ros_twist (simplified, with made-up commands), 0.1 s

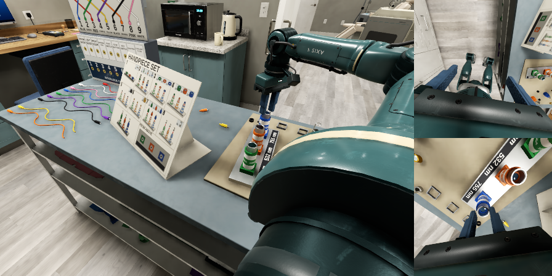R 328 -617 134, 0 0 -100, 30 95 0, 29. L 352 7 401, 0 0 -100, 0 -100 0, 110. Base. Head -47 38. Camera 88 -63 455, 54 -58 -62, -73 -68 0

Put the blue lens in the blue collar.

right_twist: {linear: {x: 0.000, y: 0.000, z: 0.000}, angular: {x: 0.00, y: 0.00, z: 0.00}}
right_gripper: {position: 0.029}
left_twist: {linear: {x: 0.000, y: 0.000, z: 0.000}, angular: {x: 0.00, y: 0.00, z: 0.00}}
left_gripper: {position: 0.110}
cmd_vel: {linear: {x: 0.000, y: 0.000}, angular: {z: 0.00}}
head: {pan: 0.00, tilt: 0.00}
